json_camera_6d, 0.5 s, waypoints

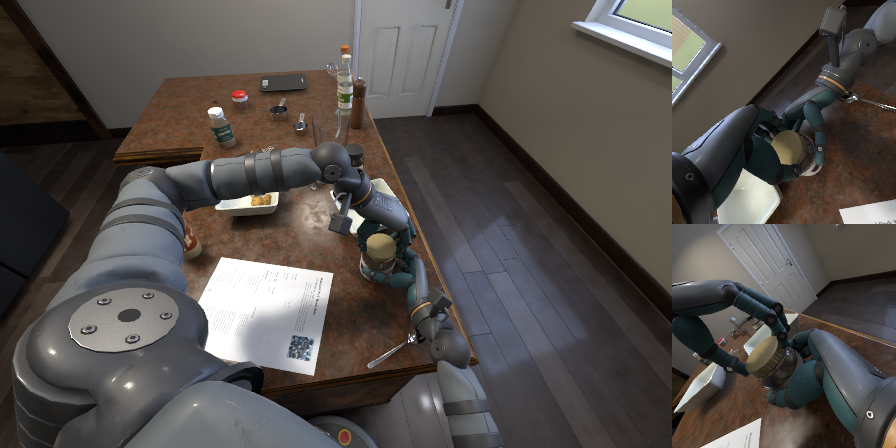R 92 76 589, -77 -28 57, 60 -62 51, 65, tips 15 7 124, 21 87 125, 4 88 126, -13 88 122, -28 83 109. L 95 46 548, 0 64 77, -100 -3 2, 54, tips 17 -10 124, 21 -79 125, 3 -79 125, -13 -72 121, -28 -76 109. Camera 1470, 0 -64 -76
{"right": {"position": [0.092, 0.076, 0.589], "rotation": [-0.213, -0.738, -0.641, 0.599, -0.616, 0.511], "gripper": 0.065, "thumb": [0.015, 0.007, 0.124], "index": [0.021, 0.087, 0.125], "middle": [0.004, 0.088, 0.126], "ring": [-0.013, 0.088, 0.122], "little": [-0.028, 0.083, 0.109]}, "left": {"position": [0.095, 0.046, 0.548], "rotation": [-0.037, 0.765, -0.643, -0.999, -0.028, 0.025], "gripper": 0.054, "thumb": [0.017, -0.010, 0.124], "index": [0.021, -0.079, 0.125], "middle": [0.003, -0.079, 0.125], "ring": [-0.013, -0.072, 0.121], "little": [-0.028, -0.076, 0.109]}}

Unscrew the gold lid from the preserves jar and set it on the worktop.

{"right": {"position": [0.093, 0.075, 0.590], "rotation": [-0.210, -0.740, -0.638, 0.604, -0.612, 0.511], "gripper": 0.050, "thumb": [0.017, 0.044, 0.117], "index": [0.021, 0.065, 0.123], "middle": [0.004, 0.076, 0.124], "ring": [-0.013, 0.082, 0.121], "little": [-0.028, 0.082, 0.109]}, "left": {"position": [0.099, 0.046, 0.547], "rotation": [0.734, 0.519, -0.438, -0.679, 0.563, -0.471], "gripper": 0.039, "thumb": [0.019, -0.046, 0.116], "index": [0.020, -0.060, 0.121], "middle": [0.005, -0.067, 0.122], "ring": [-0.012, -0.071, 0.121], "little": [-0.028, -0.076, 0.109]}}
